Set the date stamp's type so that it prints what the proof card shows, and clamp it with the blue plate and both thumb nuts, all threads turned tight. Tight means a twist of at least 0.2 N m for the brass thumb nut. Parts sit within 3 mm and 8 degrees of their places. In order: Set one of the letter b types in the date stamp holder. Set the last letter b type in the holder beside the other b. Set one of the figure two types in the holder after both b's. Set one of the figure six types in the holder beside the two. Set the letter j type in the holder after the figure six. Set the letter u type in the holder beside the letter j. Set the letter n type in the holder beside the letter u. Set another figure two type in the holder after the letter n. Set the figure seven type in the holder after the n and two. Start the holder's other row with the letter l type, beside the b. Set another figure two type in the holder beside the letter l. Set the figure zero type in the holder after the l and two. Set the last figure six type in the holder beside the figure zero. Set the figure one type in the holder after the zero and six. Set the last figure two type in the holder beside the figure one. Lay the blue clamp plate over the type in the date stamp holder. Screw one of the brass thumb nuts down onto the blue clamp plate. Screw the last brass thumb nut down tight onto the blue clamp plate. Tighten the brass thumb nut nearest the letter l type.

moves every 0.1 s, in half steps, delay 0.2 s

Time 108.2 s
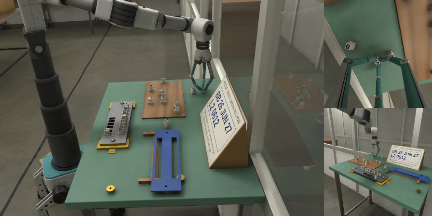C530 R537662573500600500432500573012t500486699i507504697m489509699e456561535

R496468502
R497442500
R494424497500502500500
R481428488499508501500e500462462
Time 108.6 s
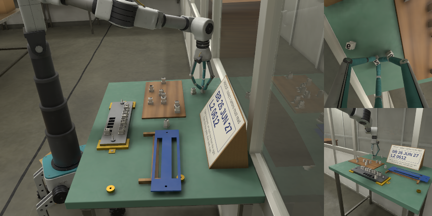C530 R537660573500600500432500573012t500485698i507503697m489508699e456560534

R461450474499518501500i495499498m509488495
R435472452499532501500
R413488432500544500500
R393494415500556500500
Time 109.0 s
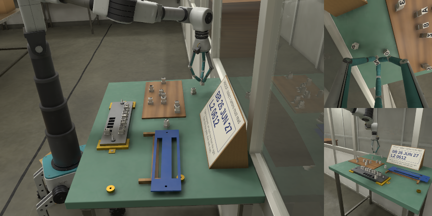C530 R534649571500600499435501576012t500485698i507504697m489508699e456554525

R381496407500562500500t500511497i493498498m512486494
R376496404500564500500t500512496i491497497m513484493
R374496406499566501500t500514496i490495496m515483492e422468385
R373496405500566503500
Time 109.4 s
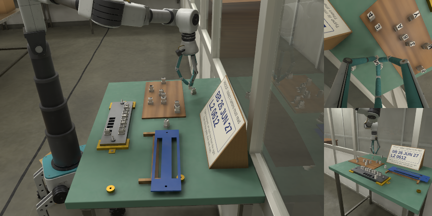C530 R520648559501600499457501590012t500485698i506504697m488508699e446551502

R373496405500566503500m515484492
R374498403499566501500t500514495
R374498403500566500500
R374498403500566500500t500510497i498500499m509488495
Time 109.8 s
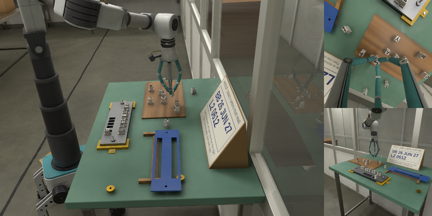C530 R496648540501600498501502600011t500485699i505503696m488507699e431545481

R374496403500566500500t500509497
R374496403497566500500m511486494
R376496404497566500500
R376496404499566499500
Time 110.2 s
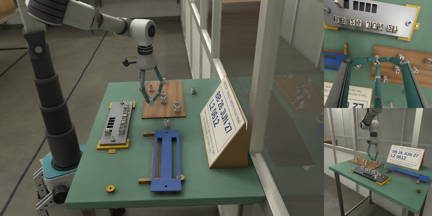C530 R476648524501600498536502593012t500485699i506504697m487507699e412536467

R377496406499564499500e392432469
R384498413500560500500t500511497m513486494e398440477
R400500425500552500500e412452485
R425506443500540500500i497498499m513486493
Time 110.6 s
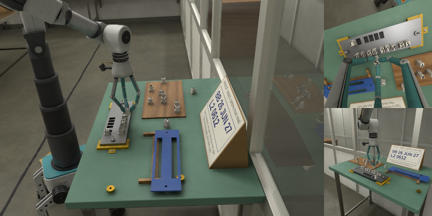C530 R452648504500600496574502568012t500485699i506504696m487507699e393523459

R448514462500526500500t499512496m514485493
R471526481500514500500t499512496i496498499
R487534493t499512496
R496526499t499513496m515485493
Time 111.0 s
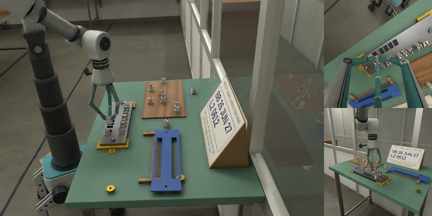C530 R437649493500600497589502546012t500485699i506504697m487507699e380516457

R499512501t499513496
Rt499513496
R497498503t499513496m514485493
hold
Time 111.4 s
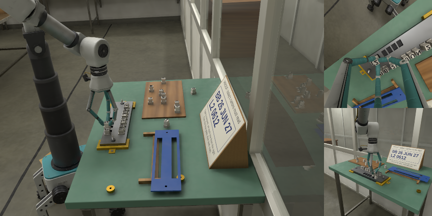C530 R436654492500600496590502543012t500485699i506504697m487507699e382517457

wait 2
R499498501
R501498501
Rt499513496i497498499
hold
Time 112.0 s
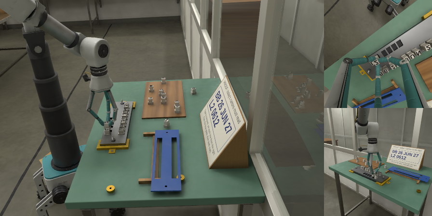C530 R436654492500600496590502543012t500485699i506504697m487507699e382517457

hold
R497498503
R497502503499492499500
R497508506497484500500
R497510506497478500500
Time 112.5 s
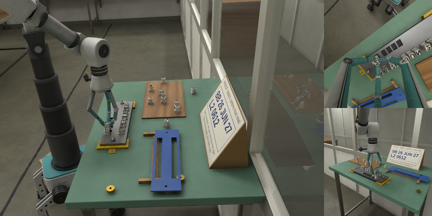C530 R437654492500600496590502544012t500485699i506504697m487507699e383517457

R499510504497484500500
R499510501
R497512503
R497512500
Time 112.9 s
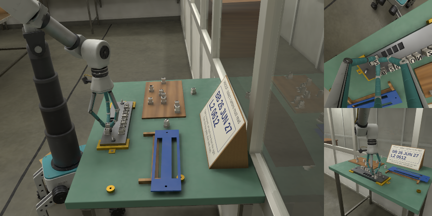C530 R437657492500600495585503553012t500485699i506504697m487507699e385518457

R499512501
hold
hold
Rt499512496m514484493
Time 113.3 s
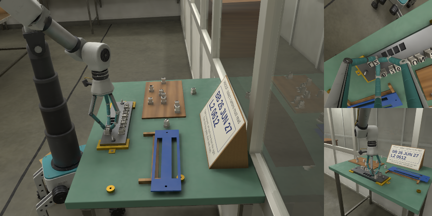C530 R437659492500600495585503553012t500485699i506504697m487507699e386519458

hold
hold
Rt499508497i499499499m509491496
R497498500t500501500i499500500m502498500
Rt500499500i501500500m499500500
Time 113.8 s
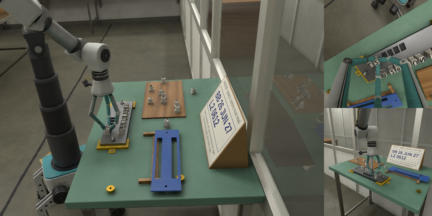C530 R437659492500600495585503553012t500485699i506504697m487507699e387520458

Rt500499500i501501500m499500500
Rt500498500i502501500m498501500
Rt500498500i503502500m498501500
Rt500497499i503502500m497501499
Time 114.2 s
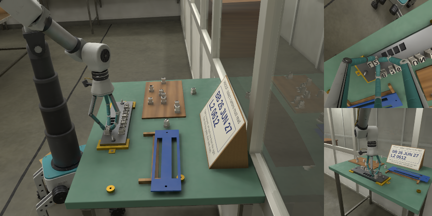C530 R437659492500600495585503553015t500483699i507504697m486508699e387519458

R497498503t500498500i506503501m498501500
Ri507504501m498501500
Ri506503502
R499490501i504502501
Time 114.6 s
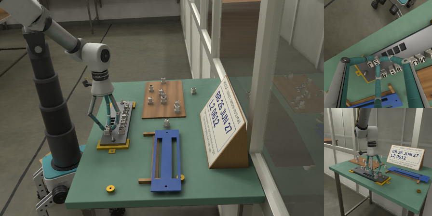C530 R437659492500600495585503553023t500480699i512507698m483510699e387519458

R499472501i502501501
R503458506t500498501i502501501m499501501
R518456519501496499500
R538466539500494500500m499501500e511518500
